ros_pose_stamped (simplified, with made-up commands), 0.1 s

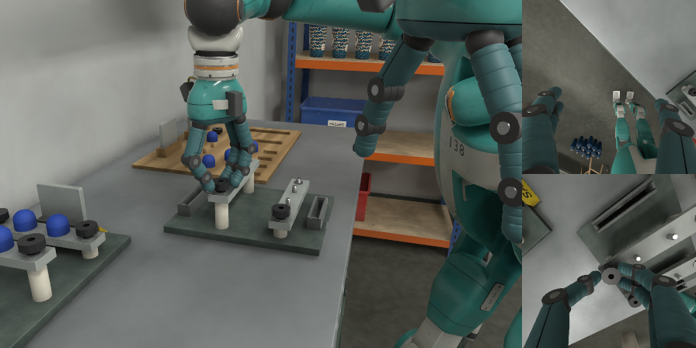R 541 -119 944, -1 -1 -100, -95 -32 1, 22, tips 0 -19 146, 12 20 147, -12 20 147. L 507 232 1076, 0 0 -100, 0 -100 0, 126, tips 0 75 145, 12 -74 147, -12 -74 147. Base. Camera 736 435 1180, -40 -84 -36, -91 42 2
right_pose: {position: {x: 0.5415, y: -0.1191, z: 0.9437}, orientation: {x: 0.814, y: -0.581, z: -0.001, w: 0.005}}
right_gripper: {position: 0.0223}
right_thumb: {thumb_x: 0.0000, thumb_y: -0.0191, thumb_z: 0.1458}
right_index: {index_x: 0.0115, index_y: 0.0203, index_z: 0.1468}
right_middle: {middle_x: -0.0115, middle_y: 0.0202, middle_z: 0.1467}
left_pose: {position: {x: 0.5074, y: 0.2317, z: 1.0761}, orientation: {x: 1.000, y: 0.001, z: 0.000, w: 0.000}}
left_gripper: {position: 0.1261}
left_thumb: {thumb_x: 0.0000, thumb_y: 0.0751, thumb_z: 0.1454}
left_index: {index_x: 0.0115, index_y: -0.0740, index_z: 0.1466}
left_middle: {middle_x: -0.0115, middle_y: -0.0740, middle_z: 0.1466}
base: {forward: 0.0000, left: 0.0000, turn_left: 0.000}

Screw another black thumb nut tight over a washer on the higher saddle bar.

right_pose: {position: {x: 0.5416, y: -0.1191, z: 0.9437}, orientation: {x: 0.814, y: -0.581, z: -0.001, w: 0.004}}
right_gripper: {position: 0.0046}
right_thumb: {thumb_x: 0.0000, thumb_y: -0.0047, thumb_z: 0.1399}
right_index: {index_x: 0.0115, index_y: 0.0083, index_z: 0.1428}
right_middle: {middle_x: -0.0115, middle_y: 0.0090, middle_z: 0.1428}
left_pose: {position: {x: 0.5076, y: 0.2318, z: 1.0759}, orientation: {x: 1.000, y: 0.001, z: 0.000, w: 0.000}}
base: {forward: 0.0001, left: -0.0001, turn_left: 0.001}
